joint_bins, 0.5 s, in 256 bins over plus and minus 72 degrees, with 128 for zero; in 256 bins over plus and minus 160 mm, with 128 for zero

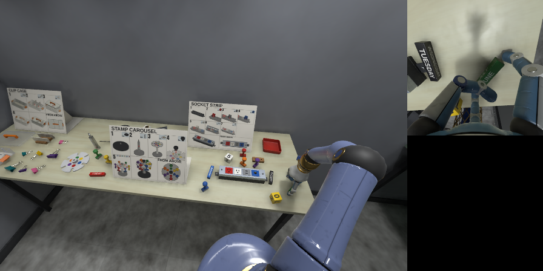R joints 38 59 14 82 -11 39 111, 547 -246 22, 6 6 -100, -68 -72 -9, 85, tips 0 28 101, 54 31 147, -53 31 147. Torso joints 592. Base. Camera 22 160 822, 72 8 -68, 12 -99 0

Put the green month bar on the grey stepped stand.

128 128 128 128 128 128 128 111 128 127 127 120 123 128 136 124 128 128 128 128 128
